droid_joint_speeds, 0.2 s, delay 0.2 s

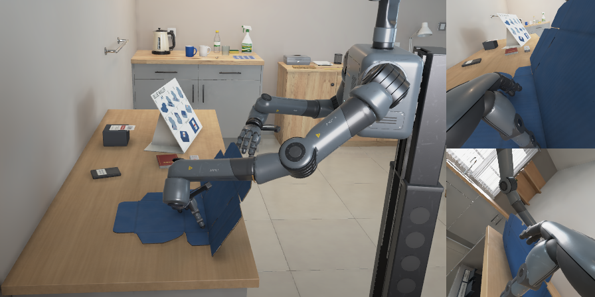R joints -4 44 -11 116 108 -60 -74, 436 -122 945, 16 57 -81, 8 81 59, 96, tips 17 -13 122, 29 106 123, 6 107 125, -18 108 121. L joints 42 24 -26 46 91 -73 -53, 592 131 823, -35 -33 -88, -50 86 -13, 96, tips 17 13 122, 29 -105 124, 6 -107 125, -18 -107 121. Torso joints 737. Base. Camera 384 1426 1519, 9 -94 -34, -99 -10 3

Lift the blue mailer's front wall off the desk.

[-0.20, 0.22, 0.23, -0.19, 0.12, -0.22, 0.08, 0.00, 0.000, 0.000, 0.000, 0.000, 0.000, 0.000, 0.000, 0.000, 0.000, 0.000, 0.000, 0.000, 0.01, 0.00, 0.00, -0.01, 0.00, 0.00, 0.00, 0.09, 0.000, 0.000, 0.000, 0.000, 0.000, 0.000, 0.000, 0.000, 0.000, 0.000, 0.000, 0.000, 0.000, 0.000, 0.000, 0.00]
